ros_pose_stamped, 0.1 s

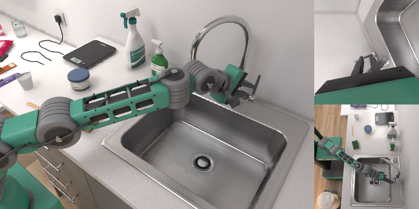R 762 -438 132, 79 -29 -54, -51 19 -84, 22. Camera 58 -623 677, 58 47 -67, 61 -79 -2
pose: {position: {x: 0.7621, y: -0.4382, z: 0.1318}, orientation: {x: -0.502, y: 0.720, z: -0.394, w: 0.274}}
gripper: {position: 0.0219}

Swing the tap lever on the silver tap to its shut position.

pose: {position: {x: 0.7044, y: -0.4369, z: 0.1374}, orientation: {x: -0.510, y: 0.734, z: -0.366, w: 0.257}}
gripper: {position: 0.0619}
